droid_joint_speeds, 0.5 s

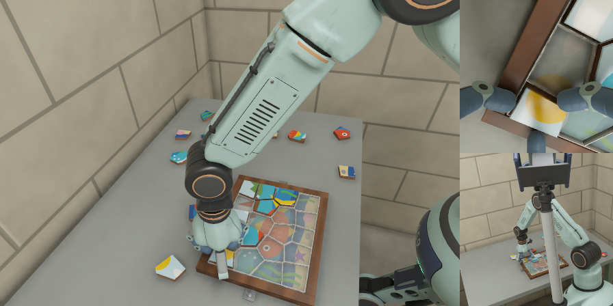R joints -19 39 99 -5 35 -155, 472 170 21, 0 0 -100, -100 4 0, 42, tips 0 -29 133, 25 14 133, -26 15 133. Torso joints 276. Base. Camera 315 467 580, 29 -71 -64, -94 -33 -5

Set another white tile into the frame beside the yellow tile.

[-0.01, -0.02, -0.08, 0.01, 0.10, 0.05, 0.64, 0.000, -0.009, 0.002, 0.008, 0.006, 0.004, -0.009, 0.004, 0.004, 0.000, 0.000, 0.000, 0.000]
